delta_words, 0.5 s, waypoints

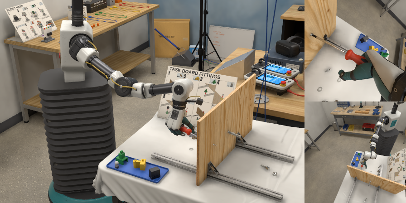R 104 980 1662, 26 91 31, -58 41 -70, 0, tips 53 16 119, 18 28 73, 5 34 68, -10 36 64, -24 37 53. Base. Camera 1853, -1 44 90, 100 3 0

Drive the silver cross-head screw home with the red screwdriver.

R right 12 up 11 away 9 tipaway 15 cw 5 tipright 10 close 1t500500500i500499500m501502496r501502495l502501500 B500500500
